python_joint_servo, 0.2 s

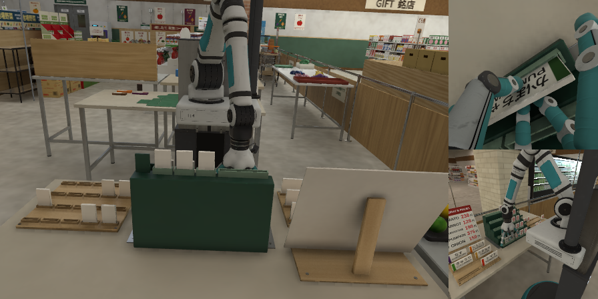R joints -19 29 130 0 21 19, 423 129 46, 0 0 -100, 100 0 0, 11, tips 0 -14 146, 90 -29 146, 8 11 147, -8 10 147, -90 -29 145. Torso joints 714. Base. Camera 1388 75 531, -94 1 -34, -1 100 4
arm.servo_j([-0.337, 0.500, 2.278, 0.009, 0.364, 0.324])
arm.gripper.move(0.011)
arm.move_thumb(0.000, -0.014, 0.146)
arm.move_index(0.090, -0.029, 0.146)
arm.move_middle(0.008, 0.011, 0.147)
arm.move_ring(-0.008, 0.010, 0.147)
arm.move_little(-0.090, -0.029, 0.145)
torso.move(0.714)
base.move(0.000, 0.000, 0.000)

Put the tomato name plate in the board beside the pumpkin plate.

arm.gripper.move(0.020)
arm.move_thumb(0.000, -0.017, 0.146)
arm.move_index(0.104, -0.034, 0.137)
arm.move_middle(0.011, 0.015, 0.146)
arm.move_ring(-0.010, 0.015, 0.147)
arm.move_little(-0.103, -0.033, 0.137)
